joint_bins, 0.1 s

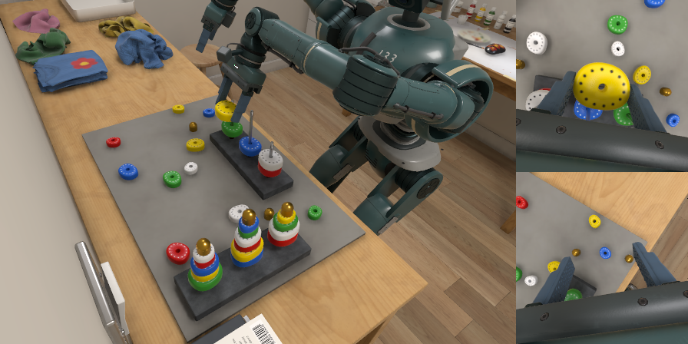R joints 141 54 -123 112 -84 89 85, 457 -303 257, 32 -24 -92, -58 -81 1, 77. L joints 112 8 -96 92 -92 88 94, 482 -24 209, 39 7 -92, 19 -98 0, 67. Torso joints 317. Base. Camera 716 672 700, -31 -65 -69, -93 37 6

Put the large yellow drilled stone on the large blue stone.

128 128 128 128 128 128 128 179 129 125 129 128 130 130 134 133 128 128 128 128
